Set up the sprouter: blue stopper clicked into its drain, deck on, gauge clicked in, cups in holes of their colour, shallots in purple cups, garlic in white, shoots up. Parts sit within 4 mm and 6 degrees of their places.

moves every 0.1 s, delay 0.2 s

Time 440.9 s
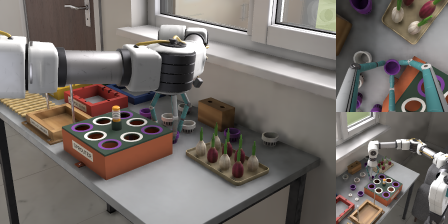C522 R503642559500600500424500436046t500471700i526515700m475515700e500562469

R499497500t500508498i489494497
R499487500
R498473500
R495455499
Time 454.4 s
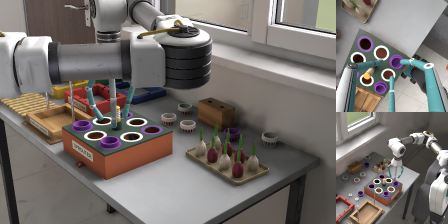C522 R465612522500600500424500435058t500464699i530518699m469517700e506549444

R531503563
R531510562
R531516561
R531520561
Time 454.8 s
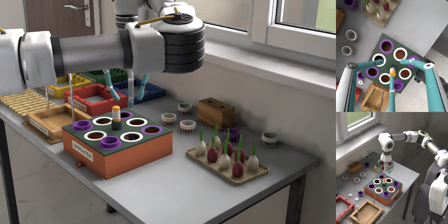C522 R475607541499600499424499435058t500464699i530518699m469517700e503547459

R530524560
R530527560
R530529559
R529531557
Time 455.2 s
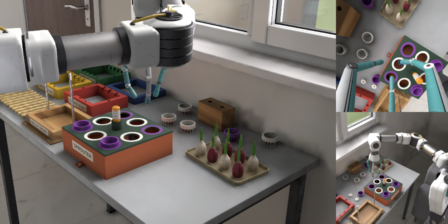C522 R486613562499600499424498436058t500464699i530518699m469517700e498549475

R527533554
R524532549
R520529539
R514523528
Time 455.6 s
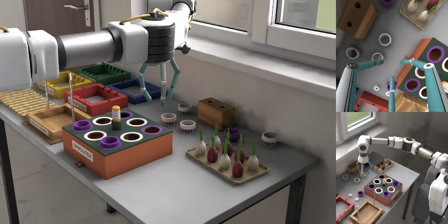C522 R496624581498600499424498436058t500464699i530518699m469517700e489553492

R508514516
hold
hold
R499500500
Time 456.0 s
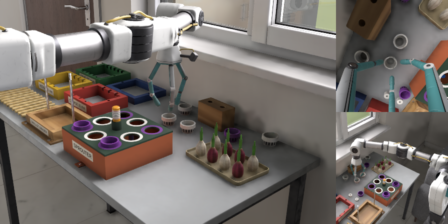C522 R502632592499600499423499436058t500464699i530518699m469517700e477556506

hold
hold
R498505499
R497515499
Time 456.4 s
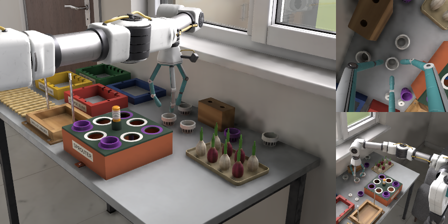C522 R502633592500600500424500436058t500464699i530518699m469517700e476556506

R497523499
R497524499m501500500
R498518499t500505500i496498500m505497500
R498511499
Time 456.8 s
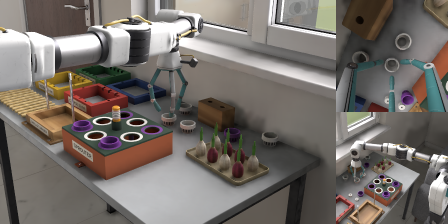C522 R502638592500600500424500436058t500464699i530518699m469517700e476559506

Rt500505500i496498500m505497500
R498502500t500505500i496498500m505497500
Ri496497500m505497500
Rt500501500i499499500m502499500
